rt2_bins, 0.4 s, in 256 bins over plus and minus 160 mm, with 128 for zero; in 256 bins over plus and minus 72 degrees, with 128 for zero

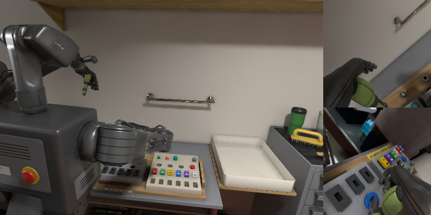R 427 48 63, 0 -1 -100, -45 89 -1, 25, tips 17 19 106, 17 75 108, 6 44 74, -10 40 66, -22 39 59. L 527 149 428, 0 0 -100, -100 0 0, 96, tips 15 12 123, 21 -106 124, 4 -106 125, -13 -107 122, -28 -104 102. Base. Camera -393 -434 681, 93 20 -31, 22 -97 3

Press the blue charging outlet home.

0 128 128 122 128 127 128 186 128 129 128 128 128 128 128 128 128 128 128 128 128 128 128 128 127 128 128 128 128 0 128 128 128 128 128 128 128 128 128 128 128 128 128 128 128 128 128 128
